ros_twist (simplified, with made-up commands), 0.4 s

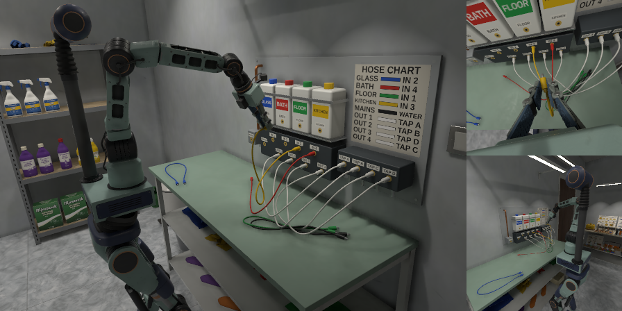R 529 -241 413, 55 9 -83, 15 -99 -1, 15. Base. Camera -203 -1215 700, 48 82 -32, 85 -53 -6

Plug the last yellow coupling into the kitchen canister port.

twist: {linear: {x: 0.209, y: -0.103, z: -0.003}, angular: {x: 0.01, y: -0.02, z: -0.28}}
gripper: {position: 0.008}
cmd_vel: {linear: {x: 0.000, y: 0.000}, angular: {z: 0.000}}
